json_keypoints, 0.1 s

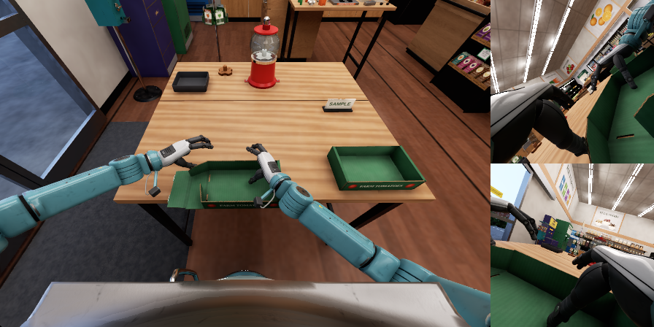R 489 -19 908, 47 49 -74, 84 3 55, 96, tips 15 -12 123, 21 106 124, 4 107 125. L 508 152 934, 39 -54 -74, -43 61 -67, 79, tips 14 0 125, 21 -94 126, 4 -94 125. Base. Head 0 54. Camera 118 0 1423, 59 0 -81, 0 -100 0
{"right": {"points": [432.7, -78.1, 996.3, 440.4, -20.8, 876.2, 537.3, -17.7, 939.9], "thumb": [15.1, -12.2, 122.9], "index": [21.5, 105.8, 124.2], "middle": [3.6, 106.6, 125.4]}, "left": {"points": [461.4, 217.0, 1023.5, 487.1, 181.9, 901.3, 529.6, 121.9, 967.4], "thumb": [14.5, -0.1, 124.7], "index": [21.1, -94.0, 125.6], "middle": [4.1, -93.8, 125.4]}, "base": [0.0, 0.0, 0.000], "head": [0.000, 0.940]}

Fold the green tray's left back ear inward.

{"right": {"points": [429.7, -77.7, 985.4, 439.0, -21.0, 865.1, 535.1, -17.8, 930.0], "thumb": [9.7, -24.8, 116.9], "index": [21.4, 106.0, 124.4], "middle": [3.7, 106.8, 125.3]}, "left": {"points": [434.0, 203.6, 1022.6, 459.3, 168.5, 900.1, 502.0, 108.2, 966.5], "thumb": [15.3, -0.5, 124.7], "index": [21.1, -94.5, 125.0], "middle": [4.1, -94.3, 125.4]}, "base": [-0.1, 0.1, 0.000]}
